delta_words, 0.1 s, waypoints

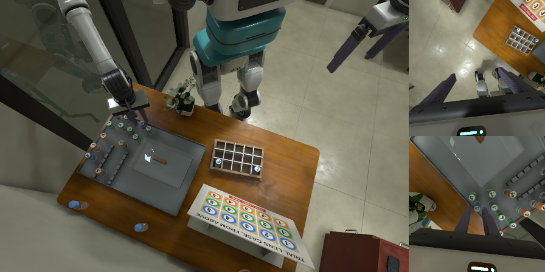R -254 775 375, 1 100 0, -95 1 -32, 32. L 425 472 422, 0 100 0, -93 0 -38, 128. Base. Camera 852, 1 93 37, 100 -1 0

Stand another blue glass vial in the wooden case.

R down 3 tipaway 0 L near 1 B499500500
